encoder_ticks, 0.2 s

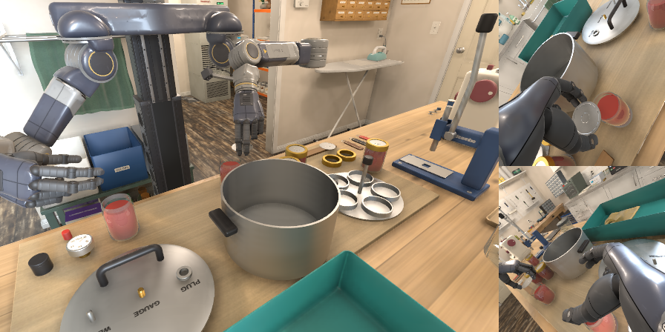R joints 71 51 -45 76 112 -95 9, 455 -300 204, -24 91 -34, 97 26 1, 80, tips 15 -1 124, 24 94 126, 6 94 125, -10 40 66, -21 39 59. L joints 43 91 -86 122 64 -70 53, 416 65 139, 0 2 -100, -87 50 1, 55, tips 15 -12 125, 24 -82 126, 7 -82 126, -10 -40 63, -21 -40 57. Torso joints 591. Base. Camera 966 -279 450, -72 48 -50, 55 83 0
2855,2628,1536,2915,3320,965,2153,80,15,-1,124,24,94,126,6,94,125,-10,40,66,-21,39,59,2540,3078,1071,3436,2773,1248,2651,55,15,-12,125,24,-82,126,7,-82,126,-10,-40,63,-21,-40,57,591,0,0,2048

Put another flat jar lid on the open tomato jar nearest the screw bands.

2856,2626,1536,2916,3320,965,2153,80,15,-1,124,24,94,126,6,94,125,-10,40,66,-21,39,59,2454,3073,1054,3411,2729,1228,2720,51,16,-15,125,24,-81,126,7,-81,126,-10,-40,63,-21,-40,57,592,0,0,2048
